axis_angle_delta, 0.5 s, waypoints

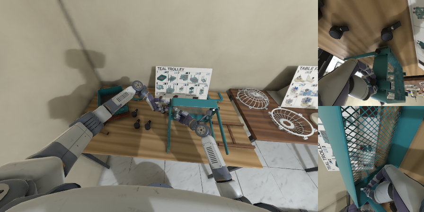R 573 -55 149, 45 84 29, 61 -5 -79, 0, tips 15 39 124, 17 53 126, 6 44 68, -10 41 60, -22 40 55. L 584 -10 161, -1 -100 0, 45 0 89, 14, tips 16 -32 124, 24 -62 125, 6 -60 125, -10 -40 58, -21 -40 52. Base. Head 5 49. Camera 128 6 677, 65 5 -76, 8 -100 0

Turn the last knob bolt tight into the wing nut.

right position: 0.0 0.0 0.0; thumb: 0.2 0.5 -0.1; index: 0.1 -0.6 -0.1; middle: 0.0 0.0 0.0; ring: 0.0 0.0 0.0; little: 0.0 0.0 0.0
left position: 0.0 0.0 0.0; rotation: -0.01 -1.00 0.01 59.7; gripper: 0.0; thumb: 0.0 -1.2 -0.4; index: -0.1 0.7 -0.2; middle: 0.0 0.5 -0.2; ring: -0.1 -0.2 -0.2; little: 0.0 -0.1 -0.1
base: 0.0 0.0 0.0
head: 0.1 0.0
